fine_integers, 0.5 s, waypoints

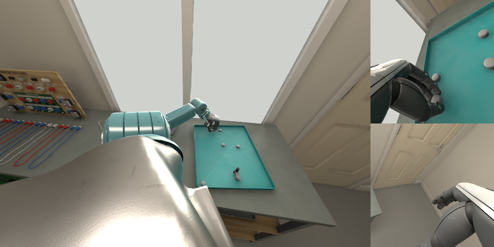R 459 -111 506, 0 0 -100, 100 0 0, 96, tips 15 -12 123, 21 106 124, 4 106 125. L 426 549 36, 0 -1 -100, -99 -17 0, 10, tips 16 -35 124, 24 -60 125, 6 -61 125. Base. Head 71 42. Camera 93 80 577, 24 71 -66, 95 -32 0
45946,-11102,50555,-22206,-22210,17,9600,1501,-1199,12308,2122,10562,12426,403,10631,12533,42571,54897,3598,24016,-20183,47,1047,1604,-3514,12367,2384,-6046,12485,553,-6076,12498,0,0,0,12431,7267

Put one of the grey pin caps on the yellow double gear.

45924,-11111,50563,-22208,-22210,14,9600,1500,-1198,12308,2123,10560,12426,403,10630,12534,33311,61067,9780,25577,-18195,-54,0,1661,-4759,11952,2258,-5368,12274,548,-5487,12231,3,-11,0,12422,7265
